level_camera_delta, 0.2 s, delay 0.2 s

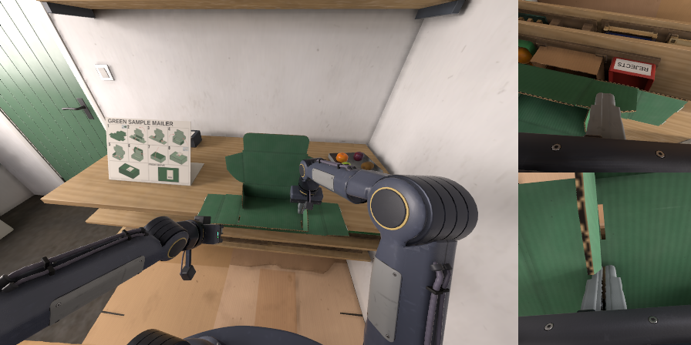R 177 548 462, 1 100 8, -100 0 10, 2. L -128 494 329, 28 76 58, -96 20 19, 0. Base. Camera 1415, 1 61 79, 100 -1 0

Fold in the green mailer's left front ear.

R499510499499500500498 L491543539498500496500 B500500500
